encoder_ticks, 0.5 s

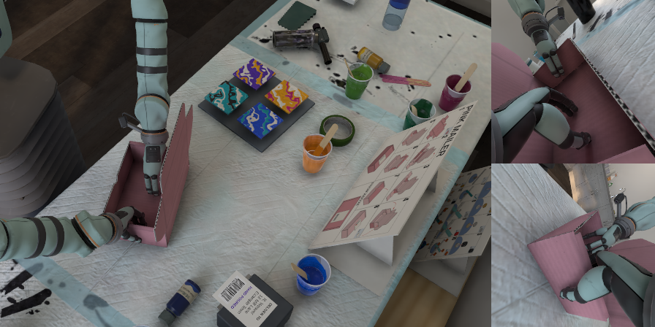R joints 87 58 -119 97 3 8 36, 492 -168 32, 40 4 -91, -10 100 0, 9, tips 12 27 106, 18 48 103, 5 48 102. L joints 99 25 -127 87 8 -3 96, 468 -16 15, 0 -1 -100, -33 94 -1, 40, tips 13 -13 104, 18 -66 106, 4 -66 105. Torso joints 247. Base. Camera 818 -623 1089, -11 56 -82, 96 26 5
3038,2708,695,3155,2084,2137,2459,9,12,27,106,18,48,103,5,48,102,3169,2336,608,3037,2144,2012,3146,40,13,-13,104,18,-66,106,4,-66,105,247,0,0,2048

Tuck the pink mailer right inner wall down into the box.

2866,2760,877,3203,2033,2020,2375,0,14,44,101,17,36,97,4,39,97,3166,2336,609,3034,2142,2014,3144,40,12,-13,104,18,-66,106,3,-66,105,247,0,0,2048
